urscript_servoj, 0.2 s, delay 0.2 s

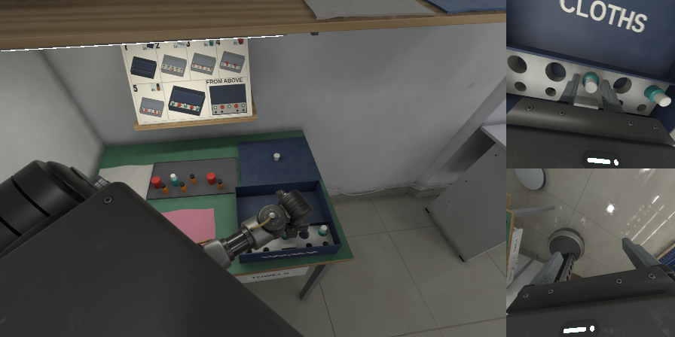R joints -35 127 17 112 -57 19 135, 437 -486 409, 0 0 -100, 0 -100 0, 110. L joints 9 3 -20 90 0 -94 63, 464 178 54, 8 7 -99, 69 -73 0, 40. Torso joints 938. Base. Head 38 50. Camera 111 47 830, 51 39 -77, 61 -79 0
servoj([-0.6161, 2.2238, 0.3042, 1.9508, -0.9932, 0.3343, 2.3532]) # right
rq_move(0) # right
servoj([0.1484, 0.0449, -0.3434, 1.5700, -0.0074, -1.6467, 1.1004]) # left
rq_move(163) # left
set_torso([0.938])
set_base([0.000, 0.000, 0.0000])
set_head([0.6621, 0.8734])

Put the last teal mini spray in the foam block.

servoj([0.1599, 0.0422, -0.3215, 1.7106, -0.0059, -1.8001, 1.0767]) # left
set_base([0.000, 0.000, 0.0001])
